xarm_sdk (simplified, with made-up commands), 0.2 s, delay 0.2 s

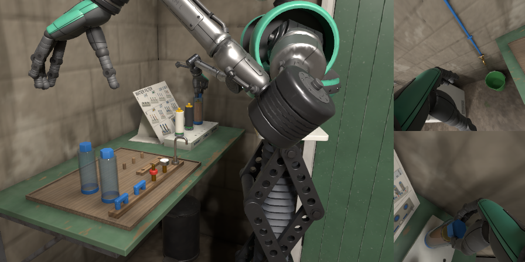R 298 -781 218, 1 0 -100, -33 -94 0, 32, tips 13 24 124, 24 70 126, 7 71 125, -10 40 60, -21 39 54. L 417 426 462, 0 0 -100, -100 0 0, 96, tips 15 12 123, 21 -106 124, 4 -106 125, -13 -107 122, -28 -104 102. Base. Camera 173 944 542, 7 -95 -30, -100 -8 1
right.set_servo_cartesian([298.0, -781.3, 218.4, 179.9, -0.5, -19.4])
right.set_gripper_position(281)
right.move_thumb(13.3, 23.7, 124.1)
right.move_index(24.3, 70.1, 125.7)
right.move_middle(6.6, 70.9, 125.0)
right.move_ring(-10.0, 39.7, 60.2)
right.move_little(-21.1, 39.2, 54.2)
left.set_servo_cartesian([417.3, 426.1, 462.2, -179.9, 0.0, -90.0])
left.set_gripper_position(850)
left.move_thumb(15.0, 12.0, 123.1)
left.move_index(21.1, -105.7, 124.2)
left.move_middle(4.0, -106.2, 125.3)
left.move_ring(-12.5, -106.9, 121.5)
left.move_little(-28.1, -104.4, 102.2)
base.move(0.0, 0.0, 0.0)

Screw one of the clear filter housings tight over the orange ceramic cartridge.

right.set_servo_cartesian([298.6, -781.4, 218.2, 179.6, -0.3, -27.7])
right.set_gripper_position(316)
right.move_thumb(14.1, 21.1, 124.1)
right.move_index(24.1, 73.2, 125.7)
right.move_middle(6.1, 72.2, 125.0)
right.move_ring(-10.0, 39.7, 62.2)
right.move_little(-21.1, 39.2, 55.2)
left.set_servo_cartesian([418.1, 425.9, 462.0, -180.0, 0.0, -90.0])
base.move(0.1, -0.1, 0.0)
